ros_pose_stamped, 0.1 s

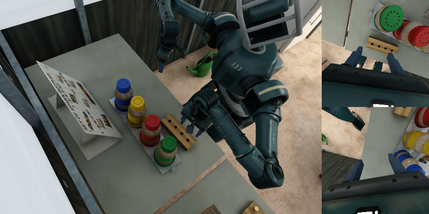R 368 -119 243, -1 0 -100, 63 77 -1, 70. L 360 227 242, 0 0 -100, 52 -86 0, 70. Base. Camera 669 522 996, -25 -47 -85, -95 28 12
right_pose: {position: {x: 0.3679, y: -0.1187, z: 0.2431}, orientation: {x: -0.335, y: -0.942, z: 0.002, w: 0.002}}
right_gripper: {position: 0.0699}
left_pose: {position: {x: 0.3601, y: 0.2272, z: 0.2418}, orientation: {x: 0.964, y: 0.267, z: 0.002, w: 0.000}}
left_gripper: {position: 0.0696}
base: {forward: 0.0000, left: 0.0000, turn_left: 0.000}

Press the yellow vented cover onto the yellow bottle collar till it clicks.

left_pose: {position: {x: 0.3203, y: 0.2089, z: 0.2418}, orientation: {x: 0.964, y: 0.268, z: 0.000, w: 0.000}}
base: {forward: 0.0000, left: -0.0001, turn_left: 0.000}
